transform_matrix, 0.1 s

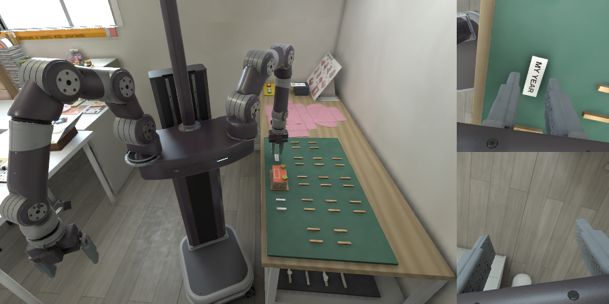R 339 -410 1034, 0 0 -100, 0 100 0, 94. L -96 439 862, 0 0 -100, 36 93 0, 31. Base. Camera 792 -99 1621, -77 23 -59, 33 94 -5
right matrix: -1.000 0.000 0.000 0.339 0.000 1.000 0.001 -0.410 0.000 0.001 -1.000 1.034; gripper: 0.094
left matrix: -0.933 0.361 0.003 -0.096 0.361 0.933 -0.003 0.439 -0.003 -0.002 -1.000 0.862; gripper: 0.031
base: 0.000 0.000 0.000

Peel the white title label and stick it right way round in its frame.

right matrix: -1.000 0.000 -0.001 0.340 0.000 1.000 0.000 -0.410 0.001 0.000 -1.000 1.034
left matrix: -0.933 0.360 0.000 -0.101 0.360 0.933 0.002 0.441 0.001 0.001 -1.000 0.859
